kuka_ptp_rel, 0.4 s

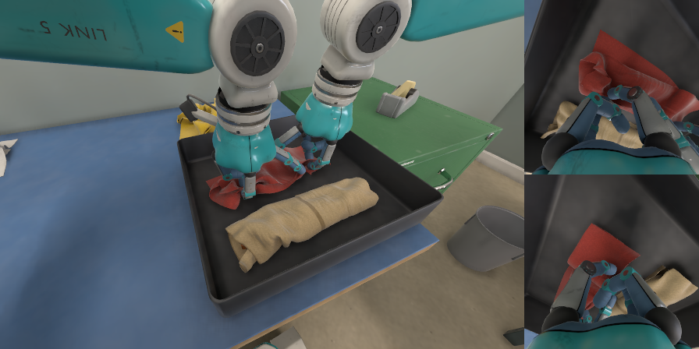R joints 52 60 -72 122 58 -77 -95, 379 -246 29, 15 1 -99, -97 18 -14, 0, tips 0 0 117, -18 0 79, 0 12 125, -102 0 103. L joints 78 -1 -84 75 -114 80 84, 371 -109 28, 15 0 -99, 97 -18 15, 0, tips 0 2 119, -17 0 79, 0 -12 125, -98 0 106. Torso joints 465. Base. Head -26 43. Camera 151 -36 264, 66 -32 -68, -43 -90 0

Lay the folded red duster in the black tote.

R: PTP_REL {A1 -0.83, A2 2.10, A3 0.11, A4 0.69, A5 0.09, A6 1.17, A7 -1.06}
L: PTP_REL {A1 0.40, A2 -2.40, A3 0.21, A4 -3.08, A5 0.23, A6 -0.17, A7 -0.65}
